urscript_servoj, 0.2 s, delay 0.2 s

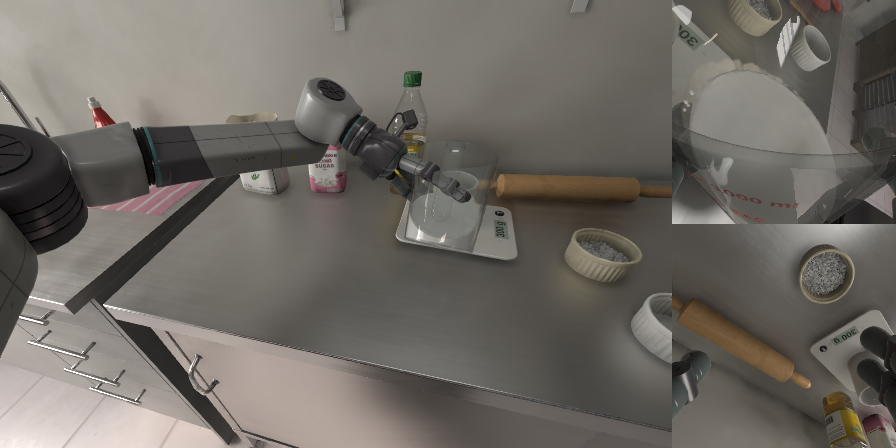R joints 142 35 -115 36 -59 101 44, 740 -362 264, 17 19 -97, -73 68 0, 97, tips 0 -58 145, 12 57 147, -12 57 147. L joints 129 31 -120 75 -6 64 -130, 655 -19 146, -20 -83 -52, -74 -22 63, 105, tips 0 61 146, 12 -62 147, -12 -59 147. Torso joints 131. Camera 250 24 397, 76 25 -60, 26 -96 -8
servoj([2.4827, 0.6111, -2.0111, 0.6283, -1.0253, 1.7599, 0.7735]) # right
rq_move(58) # right
set_thumb([0.000, -0.058, 0.145]) # right
set_index([0.012, 0.057, 0.147]) # right
set_middle([-0.012, 0.057, 0.147]) # right
servoj([2.2497, 0.5340, -2.0921, 1.3131, -0.1044, 1.1086, -2.2734]) # left
rq_move(43) # left
set_thumb([0.000, 0.061, 0.146]) # left
set_index([0.012, -0.062, 0.147]) # left
set_middle([-0.012, -0.059, 0.147]) # left
set_torso([0.131])

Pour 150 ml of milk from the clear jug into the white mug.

servoj([2.4843, 0.6150, -2.0095, 0.6424, -1.0260, 1.7560, 0.7827]) # right
rq_move(57) # right
servoj([2.2515, 0.5411, -2.0915, 1.3169, -0.1060, 1.1116, -2.2720]) # left
rq_move(73) # left
set_thumb([0.000, 0.024, 0.145]) # left
set_index([0.012, -0.031, 0.148]) # left
set_middle([-0.012, -0.029, 0.147]) # left
